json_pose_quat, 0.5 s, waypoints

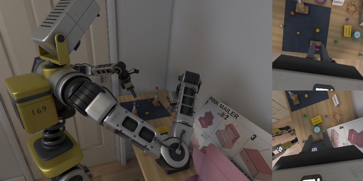R 444 -296 224, 22 36 -91, 86 -52 0, 34. L 489 39 161, 36 -23 -91, -53 -85 0, 17. Base. Camera -157 -646 648, 63 65 -44, 72 -69 0
{"right": {"position": [0.444, -0.296, 0.224], "rotation": [0.105, -0.850, -0.480, -0.189], "gripper": 0.034}, "left": {"position": [0.489, 0.039, 0.161], "rotation": [0.061, 0.938, -0.269, 0.209], "gripper": 0.017}, "base": [0.000, 0.000, 0.000]}

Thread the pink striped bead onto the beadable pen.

{"left": {"position": [0.488, 0.038, 0.120], "gripper": 0.000}}
